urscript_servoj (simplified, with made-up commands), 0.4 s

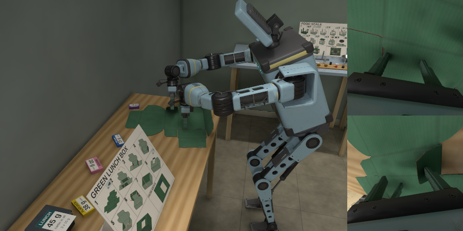R joints 101 11 -72 56 85 -81 39, 631 -38 68, 0 34 -94, 2 -94 -34, 90. L joints 106 16 -94 76 82 -81 63, 555 59 15, 1 0 -100, 1 -100 0, 74. Torso joints 416. Base. Camera 550 1523 904, 4 -87 -50, -100 -4 -2
right: servoj([1.7593, 0.1984, -1.2493, 0.9707, 1.4750, -1.4175, 0.6894])
right: rq_move(45)
left: servoj([1.8481, 0.2706, -1.6343, 1.3345, 1.4233, -1.4212, 1.0920])
left: rq_move(84)
set_torso([0.416])
set_base([0.000, 0.000, 0.0000])

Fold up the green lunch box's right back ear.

right: servoj([1.7237, 0.1426, -1.2580, 0.9006, 1.4481, -1.3708, 0.6653])
right: rq_move(46)
left: servoj([1.8280, 0.2661, -1.6475, 1.3244, 1.4183, -1.4088, 1.0814])
left: rq_move(83)
set_torso([0.415])
set_base([0.000, 0.000, -0.0002])
